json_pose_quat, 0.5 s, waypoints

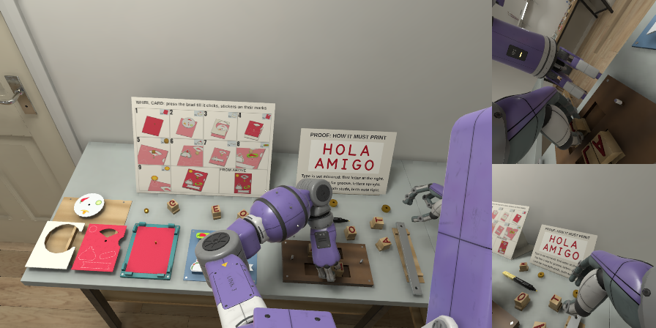R 544 -211 130, 6 49 -87, 98 14 14, 36, tips 15 21 125, 24 72 125, 6 72 125, -10 41 66. L 405 19 40, 0 -41 -91, 100 -2 1, 21, tips 15 -29 124, 24 -65 125, 6 -65 125, -10 -43 56. Base. Camera -17 260 894, 67 -1 -74, 4 -100 5
{"right": {"position": [0.544, -0.211, 0.130], "rotation": [0.139, -0.622, -0.741, -0.211], "gripper": 0.036, "thumb": [0.015, 0.021, 0.125], "index": [0.024, 0.072, 0.125], "middle": [0.006, 0.072, 0.125], "ring": [-0.010, 0.041, 0.066]}, "left": {"position": [0.405, 0.019, 0.040], "rotation": [0.151, 0.698, 0.684, -0.147], "gripper": 0.021, "thumb": [0.015, -0.029, 0.124], "index": [0.024, -0.065, 0.125], "middle": [0.006, -0.065, 0.125], "ring": [-0.010, -0.043, 0.056]}, "base": [0.000, 0.000, 0.000]}

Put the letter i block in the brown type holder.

{"right": {"position": [0.544, -0.210, 0.130], "thumb": [0.015, 0.020, 0.125]}, "left": {"position": [0.405, 0.019, 0.037], "rotation": [0.152, 0.698, 0.684, -0.147], "gripper": 0.006, "thumb": [0.016, -0.045, 0.119], "index": [0.023, -0.058, 0.123], "middle": [0.006, -0.057, 0.122], "ring": [-0.010, -0.042, 0.056]}}
